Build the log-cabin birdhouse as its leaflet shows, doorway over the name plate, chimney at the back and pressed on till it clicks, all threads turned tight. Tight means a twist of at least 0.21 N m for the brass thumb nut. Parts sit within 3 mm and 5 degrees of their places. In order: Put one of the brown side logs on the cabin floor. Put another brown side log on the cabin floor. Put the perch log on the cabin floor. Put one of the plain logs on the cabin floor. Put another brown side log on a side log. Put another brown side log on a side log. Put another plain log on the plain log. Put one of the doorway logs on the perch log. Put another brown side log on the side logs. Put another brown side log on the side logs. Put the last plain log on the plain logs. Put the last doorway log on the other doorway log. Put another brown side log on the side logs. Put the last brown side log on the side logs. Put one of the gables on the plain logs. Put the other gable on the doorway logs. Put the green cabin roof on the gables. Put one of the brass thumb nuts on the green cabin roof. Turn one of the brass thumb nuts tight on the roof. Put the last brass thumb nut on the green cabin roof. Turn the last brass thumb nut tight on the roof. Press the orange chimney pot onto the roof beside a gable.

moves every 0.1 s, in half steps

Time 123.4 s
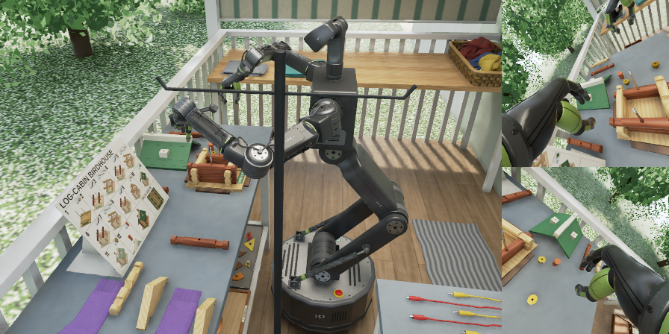C531 R473669677496600500401496514036t515521624i524573625m506572625r490540566l479539560e532636742 L435668595493597524528525407036t515479624i524427625m506427625r490460566l478461559e500657523

hold
B500499503
B499496511
B497492523
B496489535
B495485545
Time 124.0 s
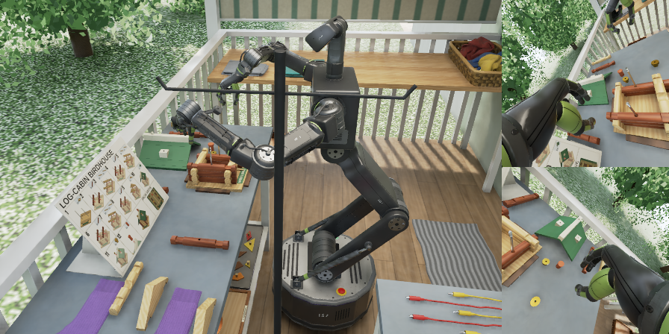C531 R471669672496600500400496507036t515521624i524573625m506572625r490540566l479539560e526636742 L439668588492597523534525409036t515479624i524427625m506427625r490460566l478461559e508656520

B494482554
B493479563
B493477569
B493475573
B493474575
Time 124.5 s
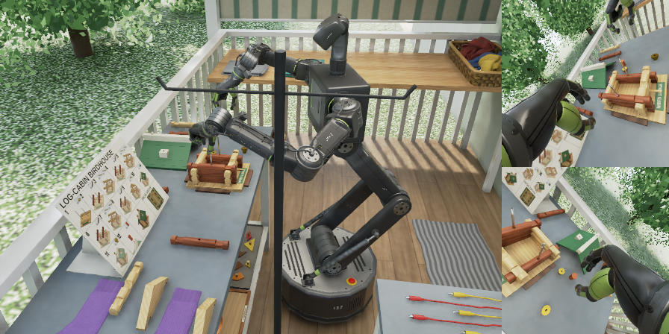C531 R468669656496600499401496483036t515521624i524573625m506572625r490540566l479539560e505636736 L457668566486597521554525420036t515479624i524427625m506427625r490460566l478461559e541656517

B493474576
B493475574
B493477571
B494479565
B494481557
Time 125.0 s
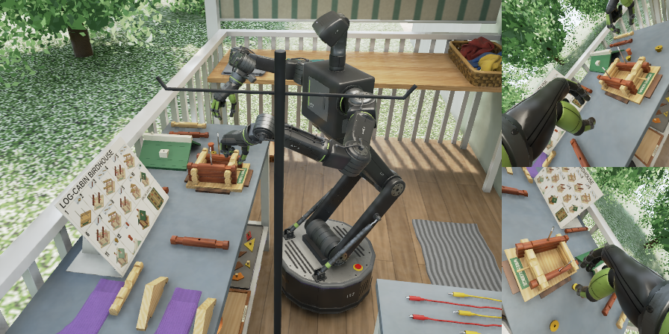C531 R469669637497600498410496457036t515521624i524573625m506572625r490540566l479539560e482636724 L483668548481597516574525438036t515479624i524427625m506427625r490460566l478461559e577657523

B495484548
B496488538
B497491527
B498495515
hold
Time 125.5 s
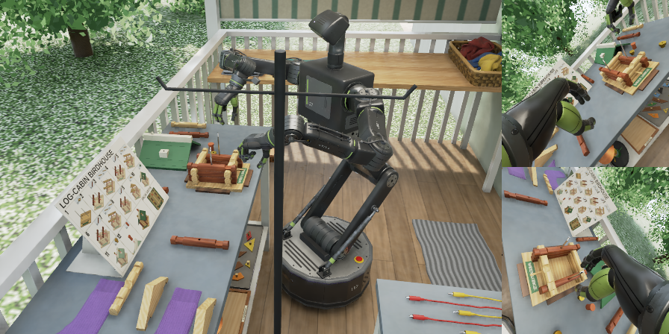C531 R471669628497600498416496446036t515521624i524573625m506572625r490540566l479539560e473636716 L496668542479597513582525448036t515479624i524427625m506427625r490460566l478461559e593657529

hold
hold
hold
hold
R493504514500496500500
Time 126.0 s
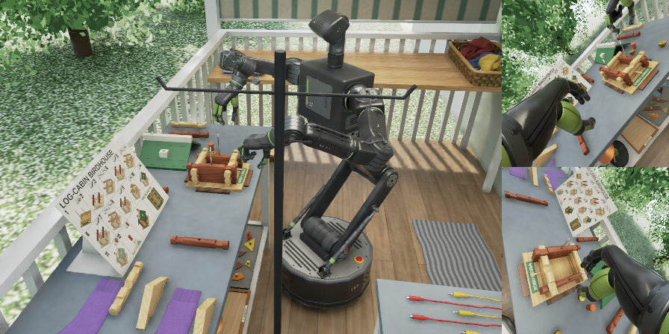C531 R471669628497600498416496446036t515521624i524573625m506572625r490540566l479539560e473636716 L496668541479597513582525448036t515479624i524427625m506427625r490460566l478461559e593657529

R482510525500492500500
R473518539500484500500
R464524551499476498500
R460526558499470498500
R456526560500466500500
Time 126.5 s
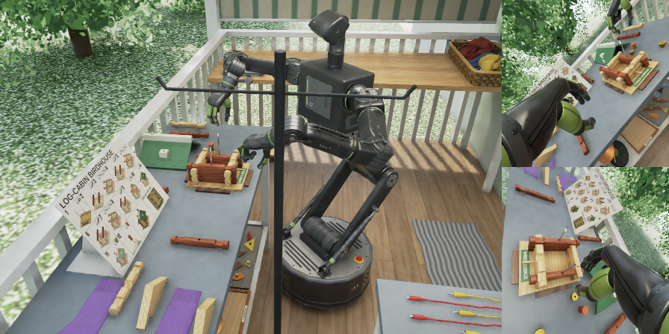C531 R463674638498600498427497431036t515521624i524573625m506572625r490540566l479539560e477643732 L496668541479597513582525448036t515479624i524427625m506427625r490460566l478461559e593657529

R457526557500462500500
R458526553500462500500
R460524552500462500500
R460524552500462500500
R458526553500462500500
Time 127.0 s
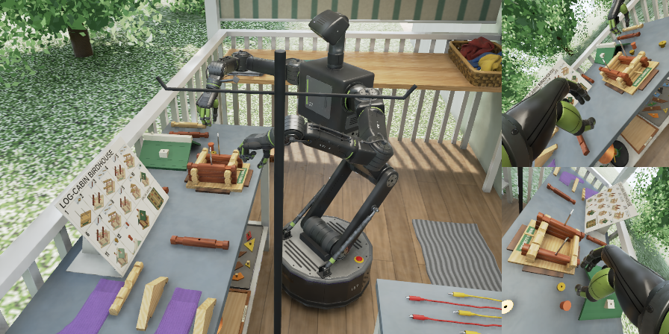C531 R451682653500600499456499410036t515521624i524573625m506572625r490540566l479539560e485648747 L496668542479597513582525448036t515479624i524427625m506427625r490460566l478461559e593657529

R457528557501464502500
R452530564501464502500
R449534569501464502500e504502507
R442538574501474502500
R439536577501486502500
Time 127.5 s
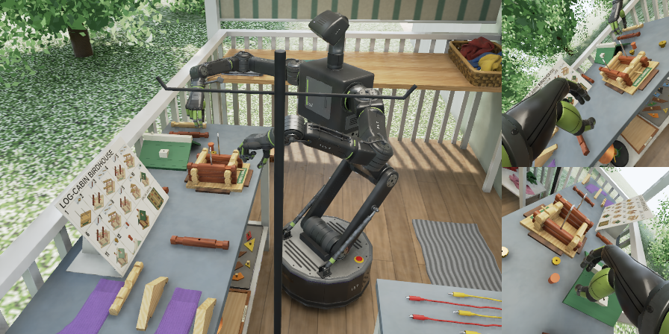C531 R437692670500600500487500401036t515521624i524573625m506572625r490540566l479539560e488650750 L496668542479597513582525448036t515479624i524427625m506427625r490460566l478461559e593657529

R440540581501494502500
R440540581
R438540581
R439538577
R444536573501500502500
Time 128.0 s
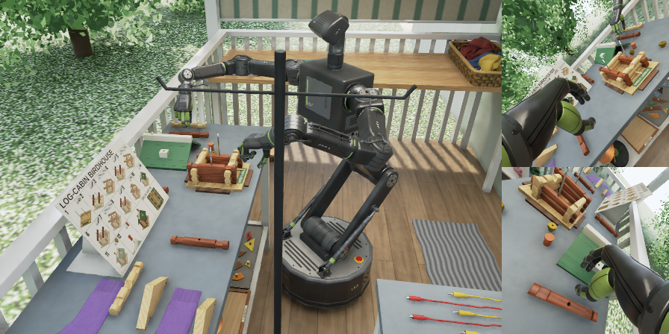C531 R419703692501600499489499401036t515521624i524573625m506572625r490540566l479539560e487654748 L496668542479597513582525448036t515479624i524427625m506427625r490460566l478461559e593657529

R450532568
R458526556
R471518540
R485506520
hold
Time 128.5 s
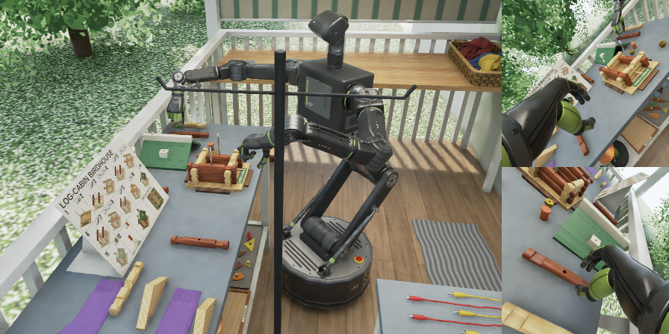C531 R409710705501600499489499401036t515521624i524573625m506572625r490540566l479539560e481657740 L496668542479597513582525448036t515479624i524427625m506427625r490460566l478461559e593657529

hold
hold
R503498500501500502500
hold
R503504497
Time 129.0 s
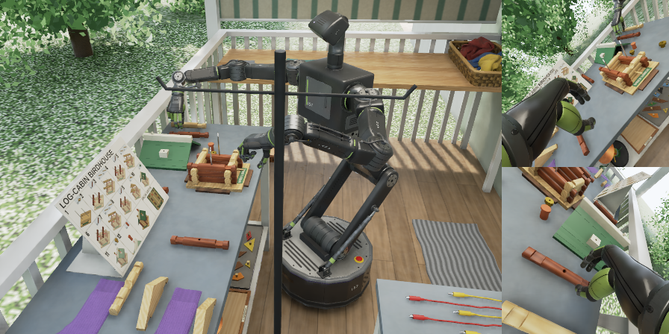C531 R409710705500600500490500401036t515521624i524573625m506572625r490540566l479539560e482657740 L496668542479597513582525448036t515479624i524427625m506427625r490460566l478461559e593657529

R505516493501498502500
R504526492500496503500
R503534495e498506491
R503536500e497508490
R501530502
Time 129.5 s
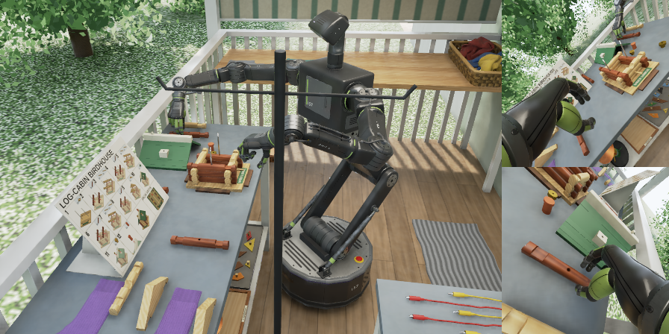C531 R409718704499600500491500400036t515521624i524573625m506572625r490540566l479539560e481659739 L496668542479597513582525448036t515479624i524427625m506427625r490460566l478461559e593656529

R503526500
R503516500
R503508500
hold
hold
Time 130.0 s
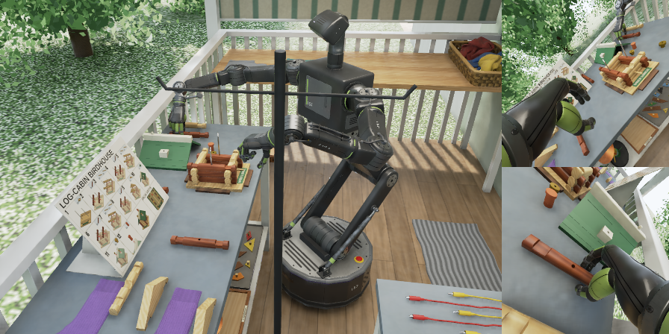C531 R409723704499600500491499400036t515521624i524573625m506572625r490540566l479539560e481662738 L496668542479597513582525448036t515479624i524427625m506427625r490460566l478461559e593656529

hold
hold
hold
R505496496
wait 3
Rt500511500i500489500m500489500
Rt500506499i500498500m500498500r500500499
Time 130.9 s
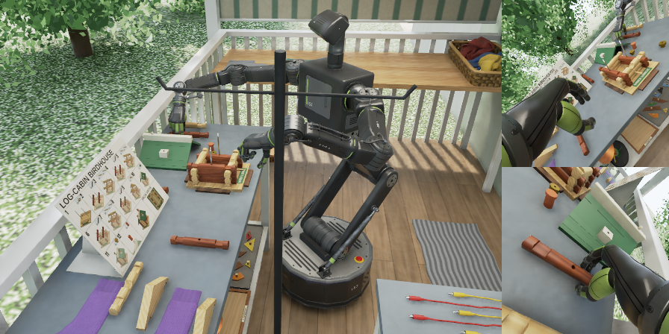C531 R409723704499600500491500400032t515523625i524570625m506570625r490540566l479539560e481662738 L496668542479597513582525448036t515479624i524427625m506427625r490460566l478461559e593656529

Rt502520495i499491498m500492498r500500497l500501498
Rt500504500i500495500m500496500r500500499l500501500
Rt500495501i500499501m500501501r500500501
Rt501511497i499494499m500494498r499500500l500500499
Rt503530487i498488495m499488494r500500497l500500497
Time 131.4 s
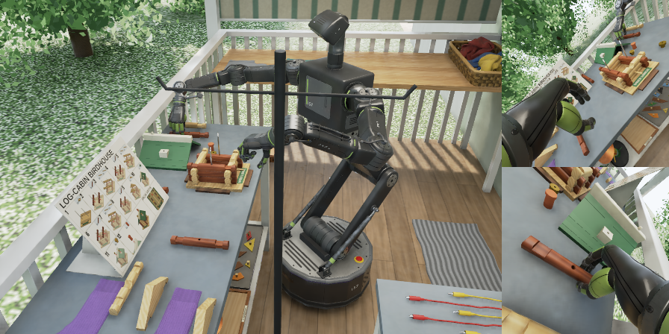C531 R409723704499600500491499400021t515529624i524565626m506566625r490540566l479540559e481662738 L496668542479597513582525448036t515479624i524427625m506427625r490460566l478461559e593656529

Rt505540480i497481492m499481491
Rt505537481r500500497l501500498
Rt505537482i498478492m499479491r500500497l501501498
R503488500l501501498
R503474500r500500497l500500498
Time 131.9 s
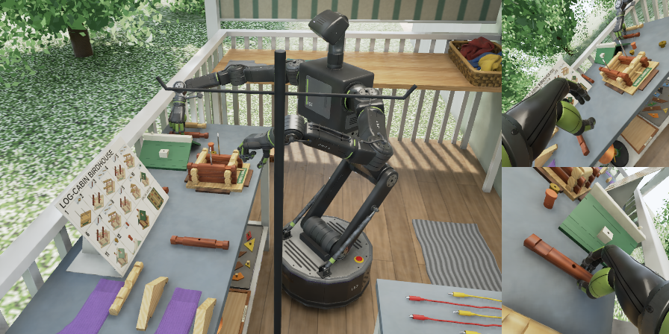C531 R409722704499600500491500400017t516532623i524564625m504564625r490540561l479540555e481661738 L496668542479597513582525448036t515479624i524427625m506427625r490460566l478461559e593656529

R505456496t504535483i497481493m501482492l500500498
R506440492t503533485i496483493m502484492r500501497l500500498
R516430476t502530487i497484494m501485493l500501498
R532430447t501528489i497485495m500486494l500501498
R543438427499502498500t501527489m499487494r500501499
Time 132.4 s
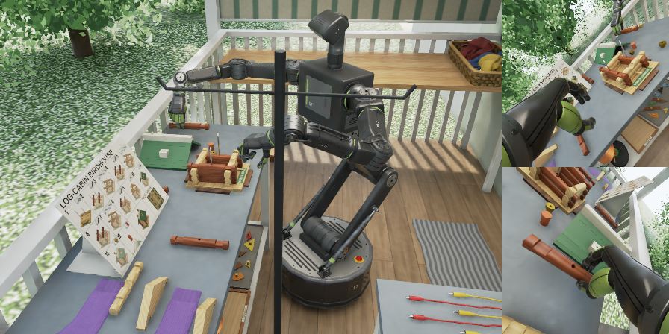C531 R412707698498600500491500400018t516531624i524564625m506564625r490541557l478541552e484656744 L496668542479597513582525448036t515479624i524427625m506427625r490460566l478461559e593656529

R548444418t501527489i498486495
R551448415499502498500t501526490r499501499e506482510
R551450415499504498500r499501499e500480503
R551452415t502528489e496486495
R551452415499502498500e488486486
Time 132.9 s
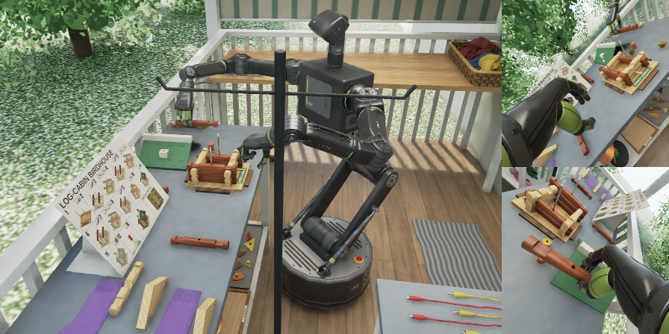C531 R426694676499600500488500401018t515531624i524564625m506564625r490542556l478541551e485651746 L496668542479597513582525448036t515479624i524427625m506427625r490460566l478461559e593656529

R550452413499504498500t502529488i498486495m500486494
R549452415
R551452415499502498500
R551452418500502497500
R550452416
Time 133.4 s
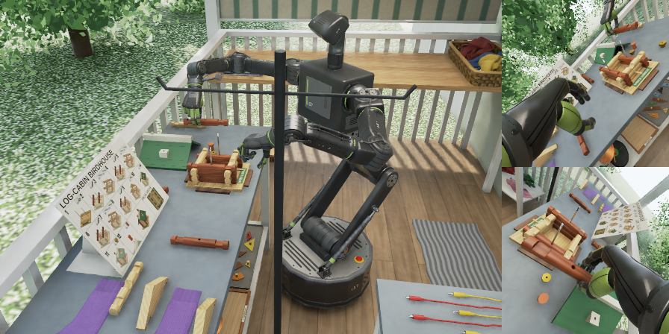C531 R439681652500600500485500401018t515531624i524564625m506564625r490542556l478541551e480647739 L496668542479597513582525448036t515479624i524427625m506427625r490460566l478461559e593657529

R549452415500502500500
R550460416500504500500e479474450
R548470423
R541488437
R528510458
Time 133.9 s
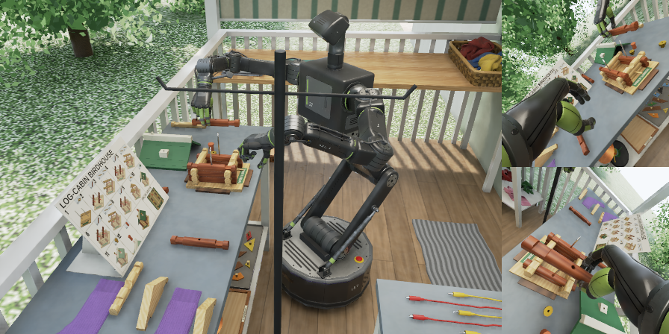C531 R452672631500600501483501401018t515531624i524564625m506564625r490542556l478541551e475642726 L496668541479597513582525448036t515479624i524427625m506427625r490460566l478461559e593657529

R515518477
hold
hold
hold
hold
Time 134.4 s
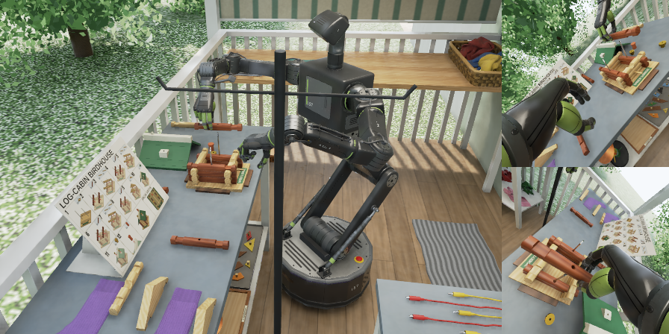C531 R453675628500600500483500401018t515531624i524564625m506564625r490542556l478541551e474643724 L496668541479597513582525448036t515479624i524427625m506427625r490460566l478461559e593657529

hold
hold
R500500503
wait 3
R498502504501502502500
R497506505501502504500
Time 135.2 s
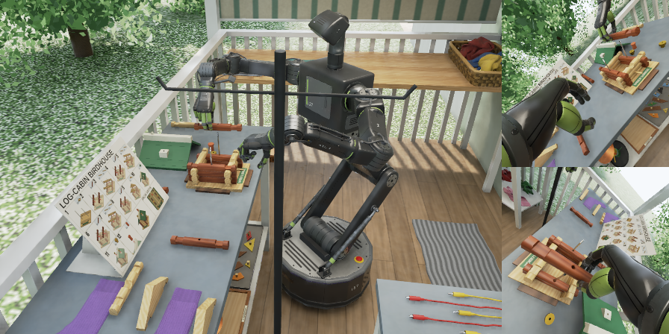C531 R453676628499600501483500402018t515531624i524564625m506564625r490542556l478541551e474643724 L496668541479597513582525448036t515479624i524427625m506427625r490460566l478461559e593657529

R498514504
R500520503
R500522503
R501516502
R503508500
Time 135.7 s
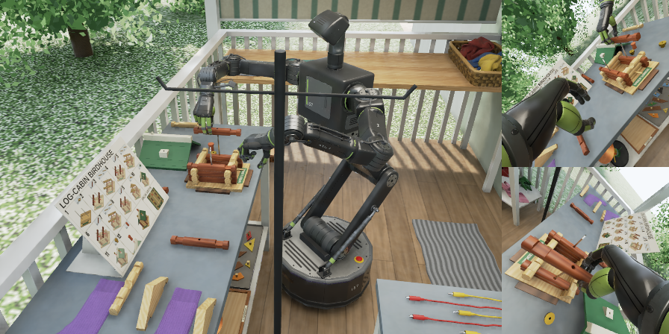C531 R452681628498600501483500402018t515531624i524564625m506564625r490542556l478541551e474645725 L496668541479597513582525448036t515479624i524427625m506427625r490460566l478461559e593657529

R503502503
hold
hold
R503512500503500503500
R503528500504498505500
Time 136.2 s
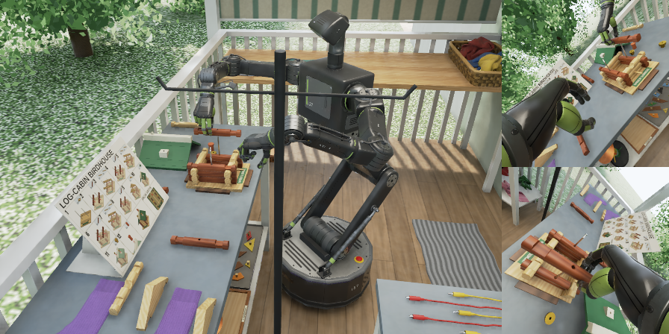C531 R452682629497600501482501402018t515531624i524564625m506564625r490542556l478541551e475646725 L496668541479597513582525448036t515479624i524427625m506427625r490460566l478461559e593657529

R503542500503498503500
R503548500
R501554502e500514500
R500554503
R500548503
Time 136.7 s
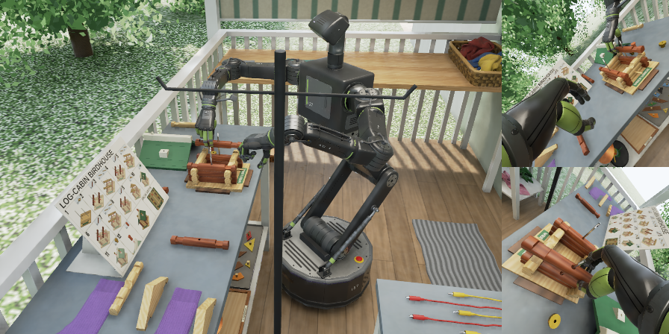C531 R452696628496600503483502401018t515531624i524564625m506564625r490542556l478541551e475650725 L496668541479597513582525448036t515479624i524427625m506427625r490460566l478461559e593656529

R503540503
R503528503
R501520502
R501512502499500498500
R501508502499500496500
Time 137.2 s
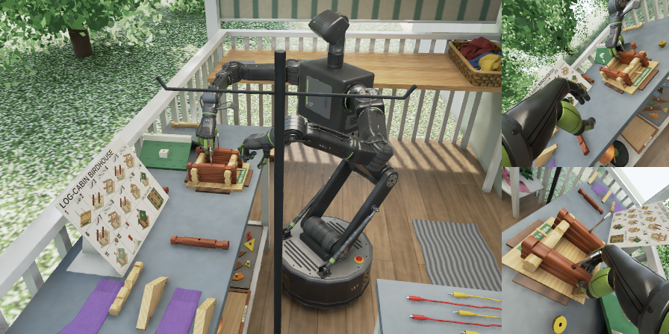C531 R452704628496600502483502401018t515531624i524564625m506564625r490542556l478541551e475654726 L496668541479597513582525448036t515479624i524427625m506427625r490460566l478461559e593656529

hold
hold
Rt501530488
Rt500516495i499493498m500493497
Rt501500500i500499500m500499500
Rt500498500i500502500m500502500
